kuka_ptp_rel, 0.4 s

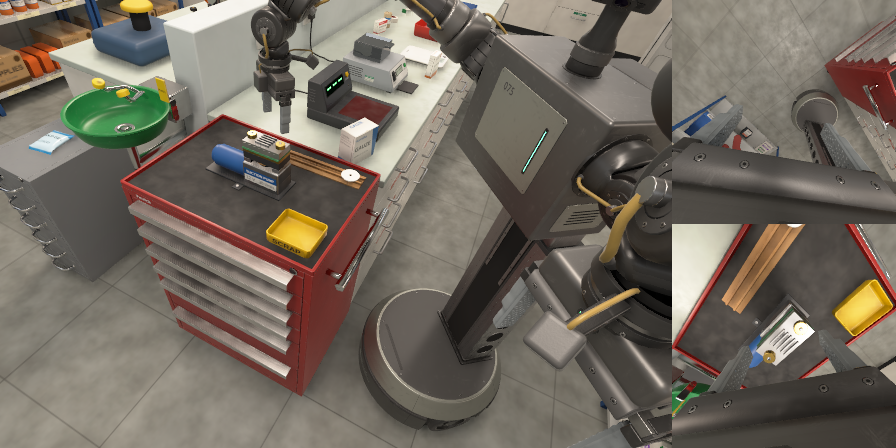R joints 122 22 -125 84 -72 31 130, 590 -248 1096, 0 0 -100, -31 95 0, 93. L joints -13 141 19 99 -78 48 120, 420 478 1256, 0 0 -100, 0 -100 0, 110. Torso joints 754. Camera 664 564 1576, -22 -66 -72, -97 21 10

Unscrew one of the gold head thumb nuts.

R: PTP_REL {A1 -1.67, A2 -0.42, A3 1.88, A4 1.13, A5 -0.10, A6 -1.84, A7 6.72}
R: GRIP(50.6)
L: PTP_REL {A1 -0.02, A2 -0.03, A3 -0.04, A4 -0.05, A5 0.01, A6 -0.01, A7 -0.06}
